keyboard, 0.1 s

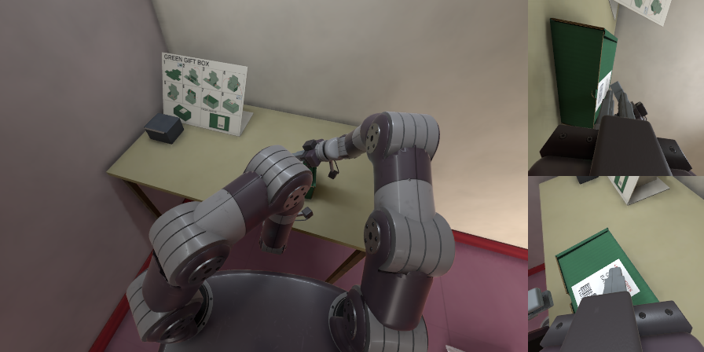R 110 608 545, -63 66 40, 54 0 84, 0. L 60 594 430, 16 15 98, 2 -99 14, 12. Base. Head 6 53. Camera 719, 0 80 60, 100 0 0

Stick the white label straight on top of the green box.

R> a3 f2 s12 L> a25 r7 w5 q3
